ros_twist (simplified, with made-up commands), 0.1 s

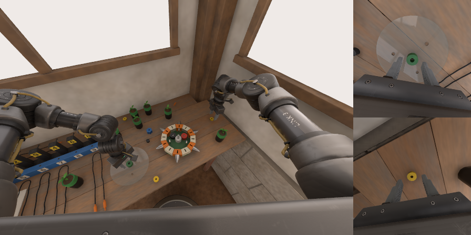R 669 -294 881, 0 0 -100, -97 -24 0, 50. L 365 251 877, 0 0 -100, -80 60 0, 50. Base. Head -3 50. Camera 127 -4 1522, 64 -3 -77, -5 -100 0

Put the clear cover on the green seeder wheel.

right_twist: {linear: {x: 0.000, y: 0.000, z: 0.000}, angular: {x: 0.00, y: 0.00, z: 0.00}}
right_gripper: {position: 0.050}
left_twist: {linear: {x: -0.005, y: 0.001, z: -0.080}, angular: {x: 0.00, y: 0.00, z: 0.00}}
left_gripper: {position: 0.050}
cmd_vel: {linear: {x: 0.000, y: 0.000}, angular: {z: 0.00}}
head: {pan: 0.00, tilt: 0.00}
